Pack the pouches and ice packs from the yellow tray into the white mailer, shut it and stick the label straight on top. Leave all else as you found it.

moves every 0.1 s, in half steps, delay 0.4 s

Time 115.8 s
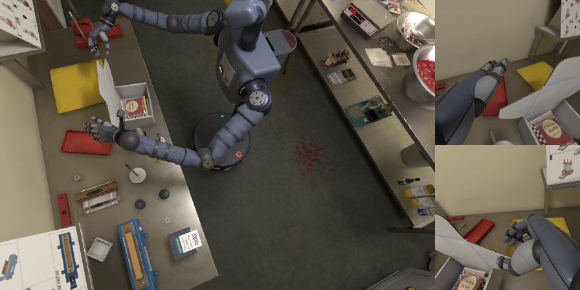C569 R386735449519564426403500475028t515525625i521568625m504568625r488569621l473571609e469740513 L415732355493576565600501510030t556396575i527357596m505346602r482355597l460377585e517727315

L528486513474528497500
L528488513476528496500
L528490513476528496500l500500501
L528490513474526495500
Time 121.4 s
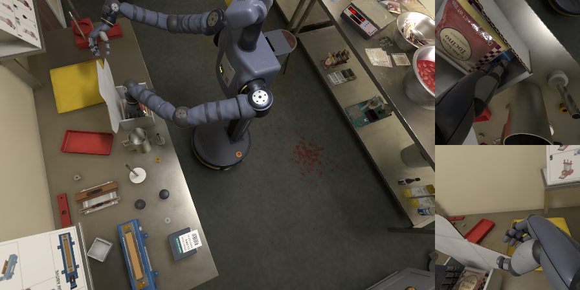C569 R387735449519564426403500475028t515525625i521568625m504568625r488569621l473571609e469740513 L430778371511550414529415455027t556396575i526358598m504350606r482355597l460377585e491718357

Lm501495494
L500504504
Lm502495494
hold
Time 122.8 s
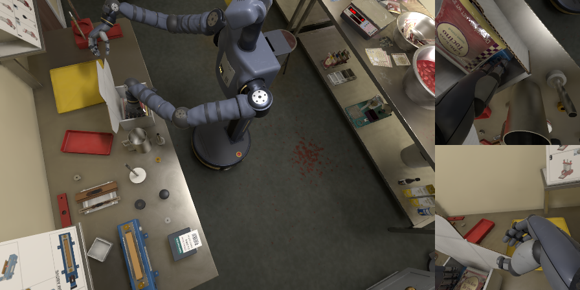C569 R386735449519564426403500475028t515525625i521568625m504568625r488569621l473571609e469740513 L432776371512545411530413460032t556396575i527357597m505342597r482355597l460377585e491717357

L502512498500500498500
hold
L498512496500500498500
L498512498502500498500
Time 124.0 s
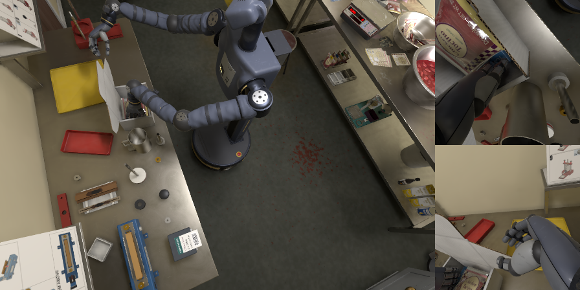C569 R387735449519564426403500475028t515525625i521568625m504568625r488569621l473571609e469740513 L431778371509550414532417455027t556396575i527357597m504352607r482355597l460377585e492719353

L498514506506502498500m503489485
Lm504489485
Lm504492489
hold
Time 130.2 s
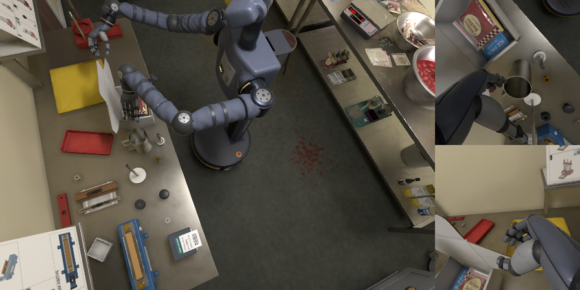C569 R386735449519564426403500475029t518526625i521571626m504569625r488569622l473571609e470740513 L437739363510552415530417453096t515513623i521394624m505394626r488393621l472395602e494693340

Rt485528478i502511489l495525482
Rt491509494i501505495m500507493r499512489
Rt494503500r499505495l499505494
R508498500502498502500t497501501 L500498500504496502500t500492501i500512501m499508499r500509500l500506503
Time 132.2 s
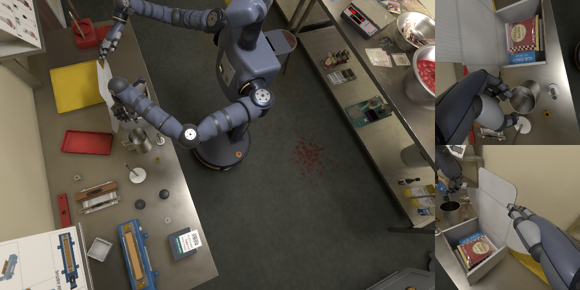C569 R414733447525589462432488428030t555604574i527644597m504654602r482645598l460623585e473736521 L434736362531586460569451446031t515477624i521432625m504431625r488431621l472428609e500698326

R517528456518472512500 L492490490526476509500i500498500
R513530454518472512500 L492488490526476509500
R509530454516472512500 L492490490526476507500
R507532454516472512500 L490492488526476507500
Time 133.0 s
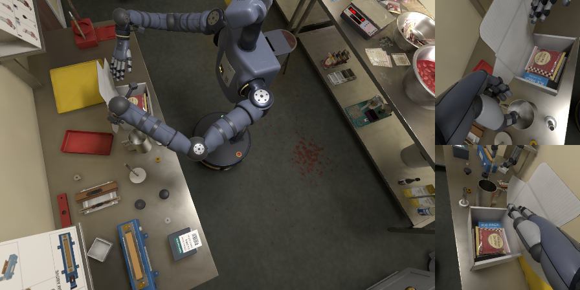C569 R423743433517598495470500405030t555604574i527644597m504654602r482645598l460623585e464736508 L430732360528596507590477463028t515475624i521432625m504431625r488431621l472429609e508704316

R493524462518472510500 L482498484526476507500
R489524462518472510500 L480500482526476509500
R489526462518472512500 L478500480526474509500
R489528464520474510500 L478502480524474508500
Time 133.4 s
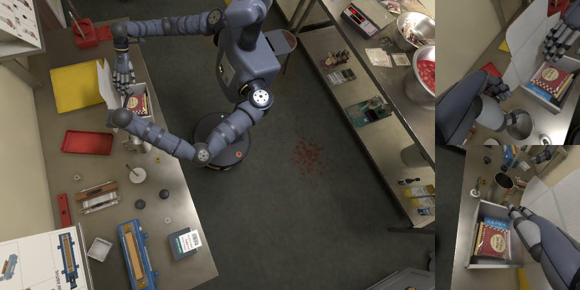C569 R422749424508599512490512401030t555604574i527644597m504654602r482645598l460623585e459735497 L427730358519594530597488477028t515475624i521432625m504431625r488431621l472429609e513709312

R489530466518476508500 L476502480524474508500
R491534472516480508500 L474504481526476509500
R492540480512484506500 L472508481526476507500
R496532488506490502500 L472512485526476507500
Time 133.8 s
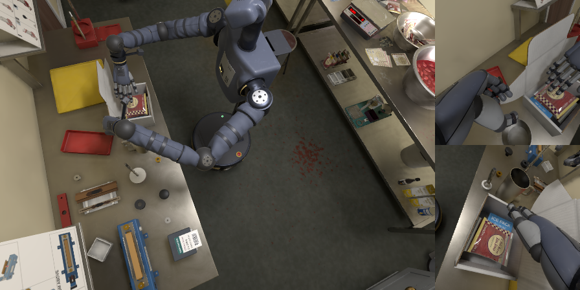C569 R419755417496597526509526404030t555604574i527644597m504654602r482645598l460623585e455732486 L422730355507587550600495494028t515475624i521432625m504431625r488431621l472429609e517715310

L474514489526478507500
R500502500500500502500 L476518500524482504500e506524504
L480522514518488502500
R500500500500500500500 L486520516510492502500
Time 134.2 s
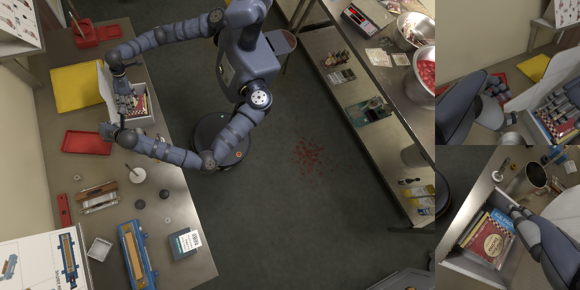C569 R417762412488593536521537410030t555604574i527644597m504654602r482645598l460623585e454732479 L416731351493576565599500512028t515475624i521432625m504431625r488431621l472429609e519720309

hold
hold
R502498500 L500498500
hold
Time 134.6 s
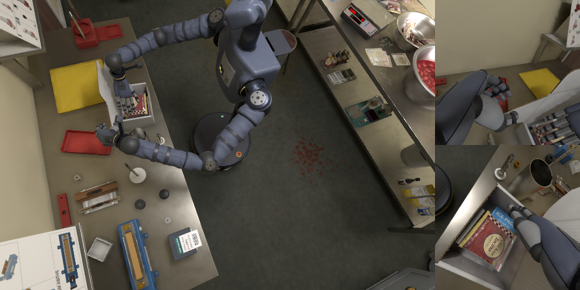C569 R417763412487592536521538410030t555604574i527644597m504654602r482645598l460623585e454732479 L410734352483565574597500523028t515475624i521432625m504431625r488431621l472429609e520725311

R502508500502500498500
R504522498504500492500
R504540496504500488500
R504552496504500490500
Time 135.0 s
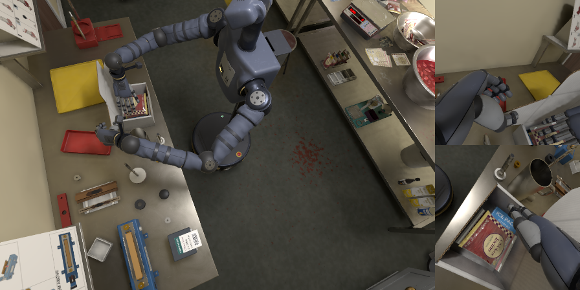C569 R417763411488593536521538410030t555604574i527644597m504654602r482645598l460623585e454732479 L410735353482564575597500524028t515475624i521432625m504431625r488431621l472429609e520725311

R504560496504500494500
R504562496
R502564498
R500562500
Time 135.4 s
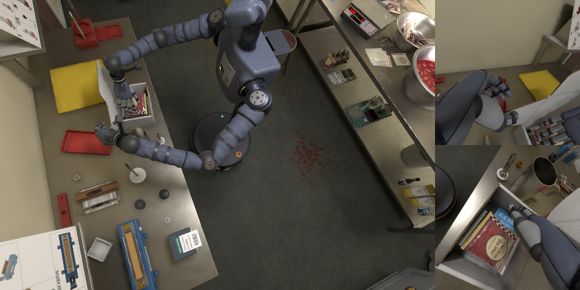C569 R417769411493592538524539411030t555604574i527644597m504654602r482645598l460623585e455734476 L410735353482564574597500524028t515475624i521432625m504431625r488431621l472429609e519725311

R500556500
R500540500
R502528500
R500520500
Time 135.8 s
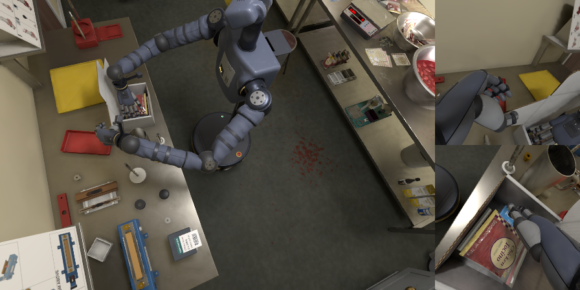C569 R418783410495592540524540411030t555604574i527644597m504654602r482645598l460623585e457739475 L410735353482564574597500524028t515475624i521432625m504431625r488431621l472429609e519725311

R500514500
hold
R500504502
R500502506504500500500
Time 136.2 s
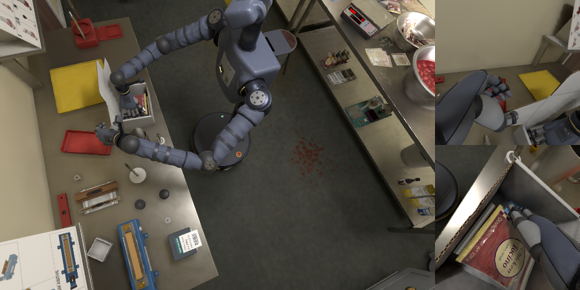C569 R418791410495592539524539411030t555604574i527644597m504654602r482645598l460623585e459741474 L410735353482564574597500524028t515475624i521432625m504431625r488431621l472429609e519725311

R498500508m500499501
R498500510506500500500
R498498512
R498498512506500502500m500496504
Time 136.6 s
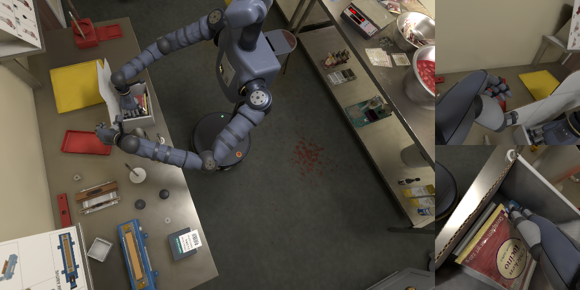C569 R418792411495592538524539411031t555604574i527644597m504655601r482645598l460623585e459741475 L410735353482564574597500524028t515475624i521432625m504431625r488431621l472429609e519725311

R498498512506500502500m500496505
R496498512506500502500m500496505
Rm500496505
R498500506m500495506
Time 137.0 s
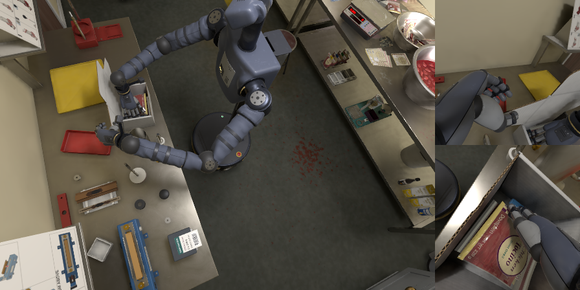C569 R418791413495591541524541412031t555604574i527644597m504656599r482645598l460623585e459741475 L410735353482564574597500524028t515475624i521432625m504431625r488431621l472429609e520725311

hold
Rm499495505
Rm499495505
R500498500
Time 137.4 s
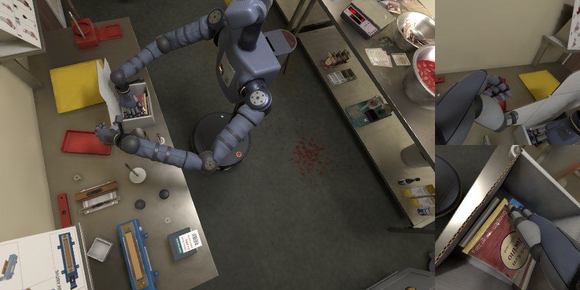C569 R417791414494590542524543413031t555604574i527644597m505655600r482645598l460623585e459741476 L410735353482564574597500524028t515475624i521432625m504431625r488431621l472429609e520725311

R500488498
R500474496
R502458492502500500500m500500501
R504442490m500503497
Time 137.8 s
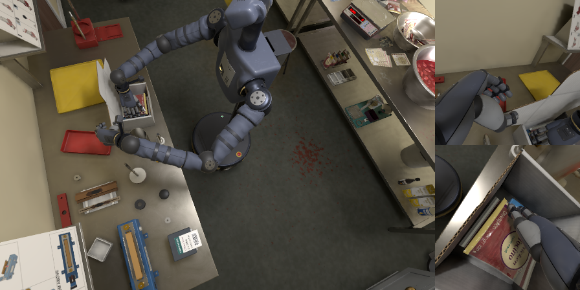C569 R417790414494590542524543413030t555604574i527644596m504653602r482645598l460623585e459741476 L410735353482564574597500524028t515475624i521432625m504431625r488431621l472429609e520725311

R502428494
R500416500m500502497
R500414506498502500500
R504418512494500504500
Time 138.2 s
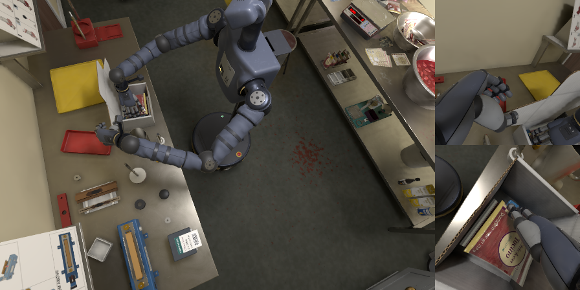C569 R417784414494590543524544413029t555604574i527644597m504651605r482645598l460623585e457738475 L410735353482564574597500524028t515475624i521432625m504431625r488431621l472429609e519725311

R510422520488500510500
R512436524484500514500
R512452522484500512500
R508472514488500508500
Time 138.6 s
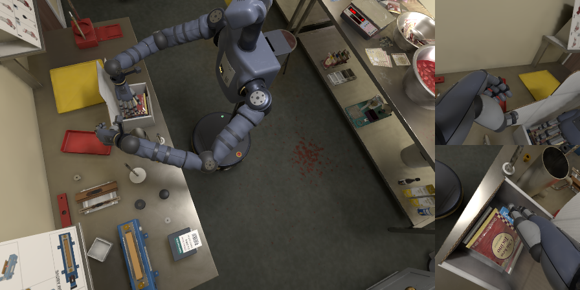C569 R417767414493590542523543413030t555604574i527644597m504653602r482645598l460623585e454732477 L410735353482564574597500524028t515475624i521432625m504431625r488431621l472429609e519725311

R504488506
hold
hold
hold
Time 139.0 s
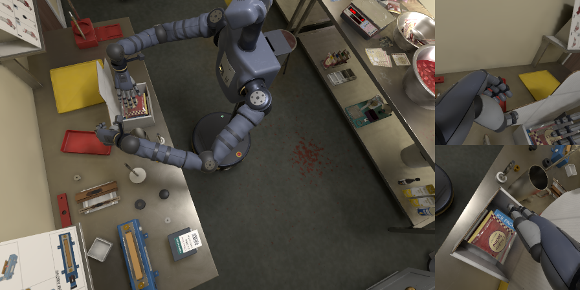C569 R419754418484593532520535408030t555604574i527644597m504653602r482645598l460623585e455732486 L410735353482564574597500524028t515475624i521432625m504431625r488431621l472429609e519725311

Rt503498501i499498502
R500500500t518482511i498490511m500494507r500498502
Rt522454529i496482517m500484514r502489510l502497504
Rt502427543i496473521m500467520r504479517l505494507
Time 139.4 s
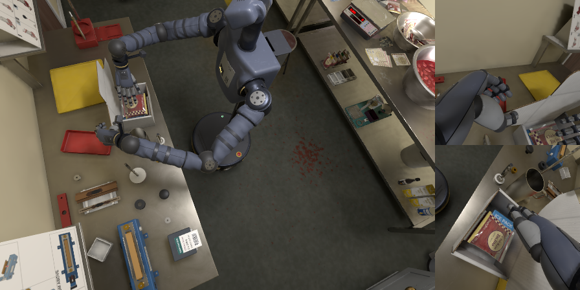C569 R420754418484594531520534408030t555604574i527644597m504653602r482645598l460623585e455732487 L410735353482564574597500524028t515475624i521432625m504431625r488431621l472429609e519725311

Rt459411540i496473517m500463516r504470519l508488512
Rt444428523m500476509r503479512l509487512
Rt457457505i499489505m500487503r502487506
Rt477483498m500493501r501492503
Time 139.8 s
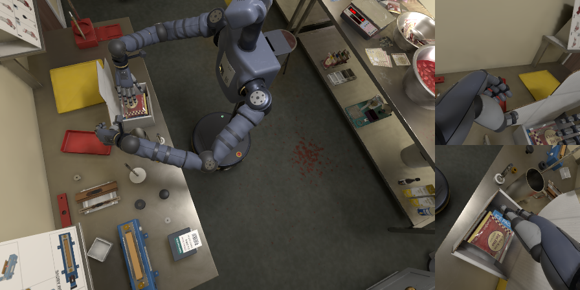C569 R420754418484594531520534408045t576576593i524631610m504642612r483638604l461621587e455732486 L410735353482564574597500524028t515475624i521432625m504431625r488431621l472429609e519725311

Rt491491497l501497502
R500498500498504500500t494507500i500492501m500489500r500488501l501492505
R502496502496510500500t497513500i500488501m500487500r500486500l502490506
R502494504492518498500t498515501i500487501m500488500r500488500
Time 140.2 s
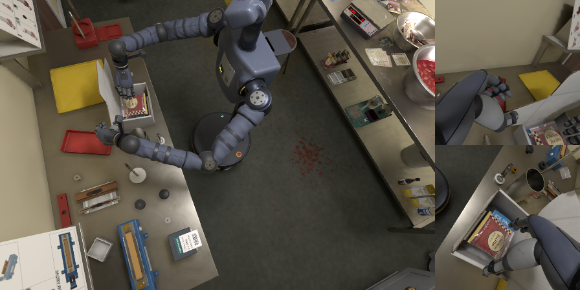C569 R420754418484594531520534408096t523494625i521607624m504610625r487612620l470608600e455732486 L410735353482564574597500524028t515475624i521432625m504431625r488431621l472429609e519725311

R502492504488526496500t499512500i500488500m500488500r500488500l501493503
R502490506486530494500t500512500i500488500m500488500r500487500l500490503
R502488508486532494500t500511500i500489500m500488500r500488500l500491502
R502488510486532492500t500511500i500489500m500488500r500488500l500488501
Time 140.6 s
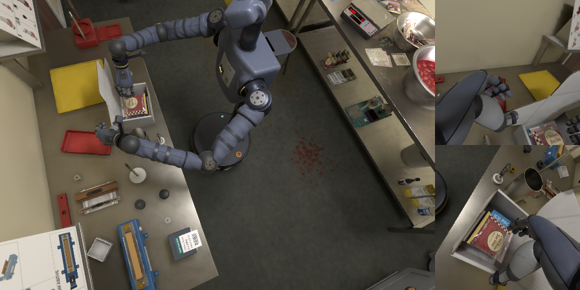C569 R420753418486594530515532406081t516500624i521596625m504597625r488597621l472599605e455732488 L410735353482564574597500524028t515475624i521432625m504431625r488431621l472429609e519725311

R502486510486532492500t500509500i500488500m500488500r500488500l500487500
R500482512486532492500t500509500i500489500m500488500r500488500l500487500e507502526
R498480512486530492500t500502500i500494500m500495500r500495500l500494500
R498478514486530492500t500503500i500496500m500496500r500496500l500495500
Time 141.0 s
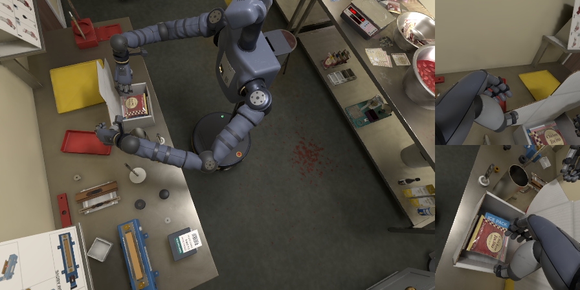C569 R421751419496597522495522403053t515514625i521581626m504582625r488582621l472587609e458735492 L410735353482564574597500524028t515475624i521432625m504431625r488431621l472429609e519725311

R496476516486532492500t500501500m500499500
R494472518484532490500t500506499i500496499m500497499
R492470522484530490500t500502500i500499500m500499500
R491466526484528490500i500501500
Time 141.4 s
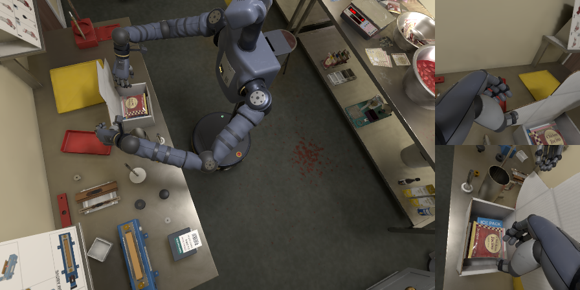C569 R421747421506599512474513404033t515522625i521570626m504570625r488571622l472574609e459736497 L410735353482564574597500524028t515475624i521432625m504431625r488431621l472429609e519725311

R489460528482528490500
R485460530482528490500i500501500
R481460532482528490500
R477466532480528490500
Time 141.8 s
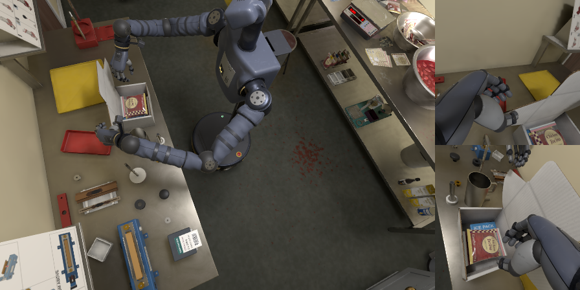C569 R420741425514599498453505412027t515526624i521567625m504568625r488569621l472571609e461736502 L410735353482564574597500524028t515475624i521432625m504431625r488431621l472429609e519725311

R473470533480528488500
R469476535480526488500
R467482535480526488500
R461490535480526488500
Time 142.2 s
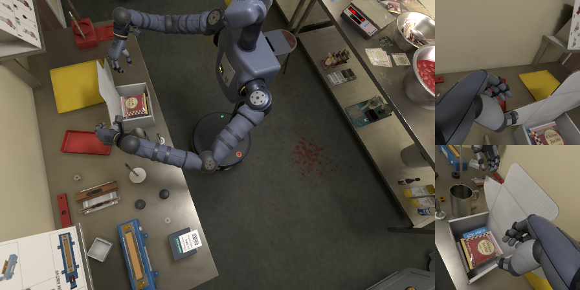C569 R417732431519596481436497424028t515525625i521568625m504568625r488569621l472571609e464736507 L410735353482564574597500524028t515475624i521432625m504431625r488431621l472429609e519725311

R457494535480526488500
R453500535478526488500
R449504535478526486500
R447510535480524486500
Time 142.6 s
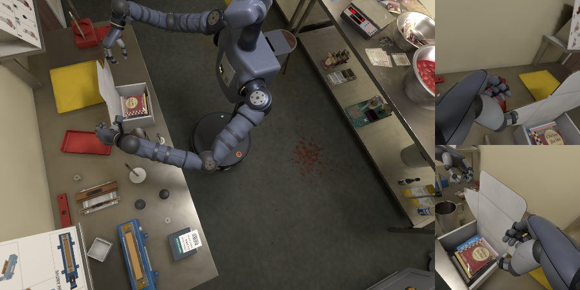C569 R410728438521590462421493439028t515525625i521568625m504568625r488569621l472571609e466736511 L410735353482564574597500524028t515475624i521432625m504431625r488431621l472429609e519725311

R445514533478524486500
R447520529478522486500
R452524523480520486500
R460524511484518486500
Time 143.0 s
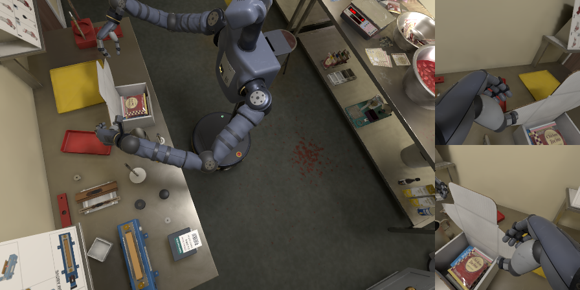C569 R400727445521580445410493456028t515525625i521568625m504568625r488569621l472571609e468738513 L410735353482564574597500524028t515475624i521432625m504431625r488431621l472429609e519725311

R474526497488514490500
R488522490494508494500
R496512494
R500504498500500500500
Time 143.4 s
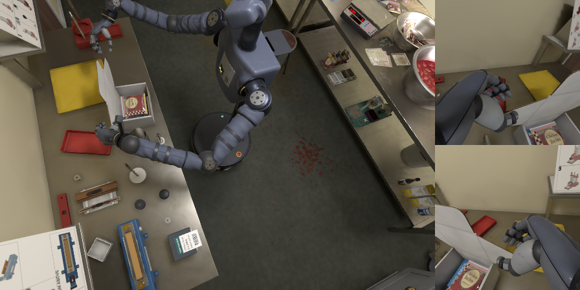C569 R389731450520569430404498471028t515525625i521568625m504568625r488569621l472571609e469741511 L410735353482564574597500524028t515475624i521432625m504431625r488431621l472429609e519725311

hold
hold
R504512486 L498512514
R507524472 L493526528500502500500
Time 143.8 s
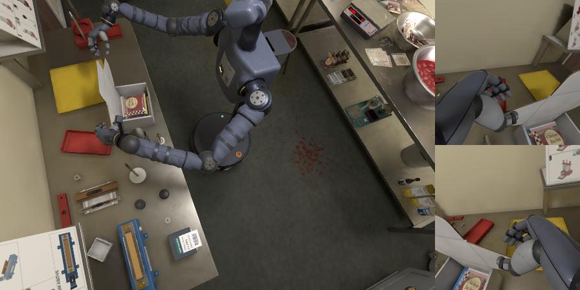C569 R386735449519565426403501476028t515525625i521568625m504568625r488569621l472571609e469742509 L410735353482564574597500524028t515475624i521432625m504431625r488431621l472429609e519725311

R509530466498500500500 L493530534
R507524470 L493526530500500498500
R508522476 L493522526
R508516480 L496518520
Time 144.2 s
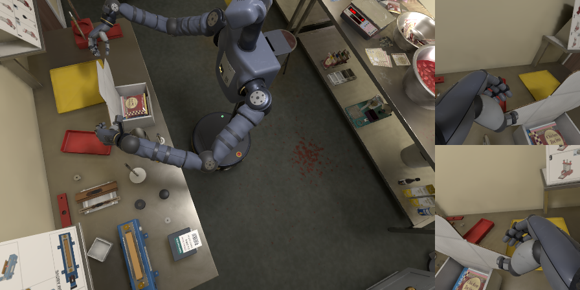C569 R387737447519565426403501476028t515525625i521568625m504568625r488569621l472571609e470744508 L410737355482564575597500524028t515475624i521432625m504431625r488431621l472429609e519727312

R504510488 L498510512
hold
hold
Rt500505500i500496500m500496500r500496500l500496500 Lt500497500i500503500m500503500r500504500l500504500
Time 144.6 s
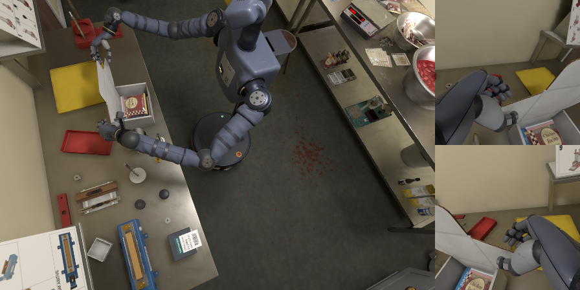C569 R388742441519564426403500476028t515525625i521568625m504568625r488569621l472571609e471747506 L408742361483564575597499523028t515475624i521432625m504431625r488431621l472429609e517729315

Rt500506500i500495500m500495500r500495500l500495500 Li500504500m500504500l500505500
Rt500506500i500495500m500495500r500495500l500495500 Lt500496500i500504500r500505500l500505500
Rt500505500i500495500m500495500r500495500l500495500 Li500504500m500504500r500505500l500505500
Rt500505500i500495500m500495500r500495500l500495500 Lt500497500i500504500m500504500r500505500l500505500
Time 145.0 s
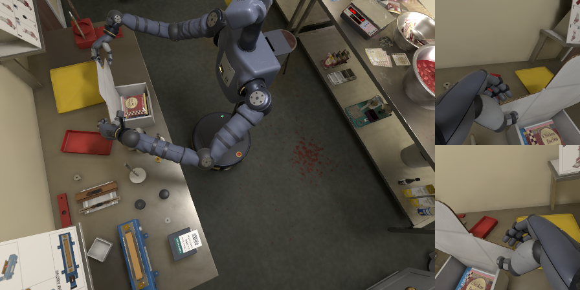C569 R388743440519564426403500476027t515526625i521568625m504568625r488568622l472570609e471748506 L408743362483564575597499523027t515474624i521432625m504432625r488432621l472430609e517729315

Rt500505500i500495500m500495500r500495500l500495500 Lt500497500i500504500m500504500r500505500l500505500
Rt500505500i500494500m500495500r500495500l500495500 Lt500497500i500504500m500504500r500505500l500505500
Rt500505500i500494500m500495500r500495500l501495500 Lt500497500i500504500m500504500r500505500l500505500
Rt500505500i500494500m500494500r500495500l501495500 Lt500497500i500504500m500504500r500505500l500505500
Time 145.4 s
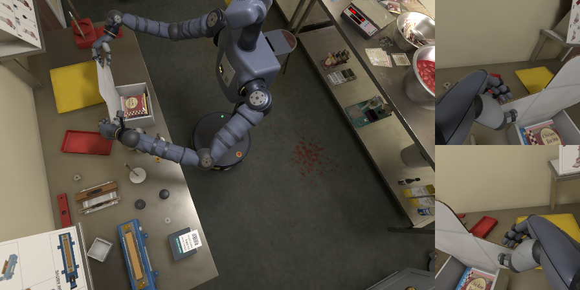C569 R388743440519564426403500476013t515533625i521561626m504561626r488561622l472563609e471748506 L408743362483564575597499523018t515470624i521438625m504437625r488439621l472437609e517729315

Rt500505500i500494500m500494500r500495500l500495500 Lt500497500i500505500m500504500r500505500l501505500
Rt500505498i500497499m500499499r500494500l500494500 Lt499497500i500505500m500504500r500504500l501504500
Rt501514495i499494497m500499498 Lt499496500i500505500m500504500r500503500
Rt502522490i499491495m500497497r500497499 Lt500496500i500504500m500504500l500501500
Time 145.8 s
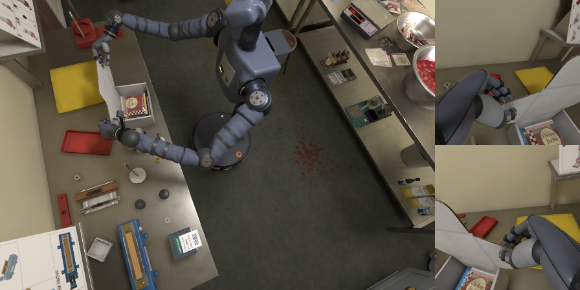C569 R388743440519564426403500476001t515538625i521555626m504555626r488555622l473557609e471748506 L408743362483564575597499523010t516467624i521442625m504442625r488445622l472443609e517729315

Rt502522490i499490495r501496498 Lt500496500m500504500
Rt502522491i499488496m500495498l500498500 Lt500497499i500503499m500500499r500504500l500503500
Ri499488495l500499500 Lt501489496i499507497m500501499
Lt502481492i499511495m500503498
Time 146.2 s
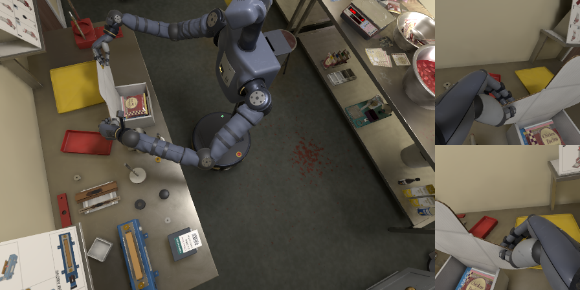C569 R388743440519564426403500476000t515540625i521553625m504553625r487552623l472552609e471748506 L408743362483564575597499523001t515463624i521447626m504447625r488448622l473447609e517729315

Rl501499500 Lt502480492i499512495r501504498
Lt502480492i499512495m501504498r501505498l500501500
hold
Ll500501500
